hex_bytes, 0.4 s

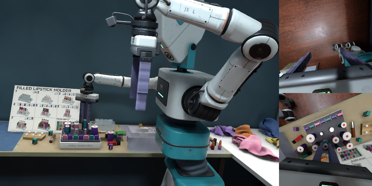R -276 482 1551, 0 100 0, -96 0 29, 21. L 8 148 706, 0 100 0, -14 0 99, 128. Base. Camera 1390, 2 18 98, 100 -9 0

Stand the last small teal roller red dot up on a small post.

8007FE938800800800C18800800800800800800000800800800
